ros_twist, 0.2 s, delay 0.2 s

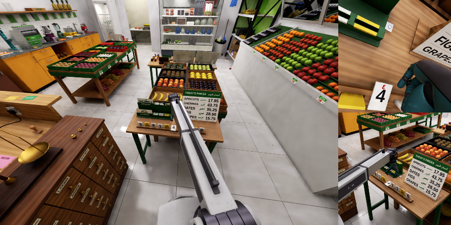R 719 142 90, -63 16 -76, 62 -49 -61, 27, tips 16 16 107, 16 80 107, 7 36 87, -8 31 78, -18 32 70. Base. Camera 37 173 838, 73 1 -68, 2 -100 0

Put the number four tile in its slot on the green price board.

twist: {linear: {x: 0.002, y: -0.002, z: 0.003}, angular: {x: 0.32, y: 0.05, z: 0.58}}
gripper: {position: 0.027}
thumb: {thumb_x: 0.000, thumb_y: 0.000, thumb_z: 0.000}
index: {index_x: 0.000, index_y: 0.000, index_z: 0.000}
middle: {middle_x: 0.000, middle_y: 0.000, middle_z: 0.000}
ring: {ring_x: 0.000, ring_y: 0.000, ring_z: 0.000}
little: {little_x: 0.000, little_y: 0.000, little_z: 0.000}
cmd_vel: {linear: {x: 0.000, y: 0.000}, angular: {z: 0.00}}
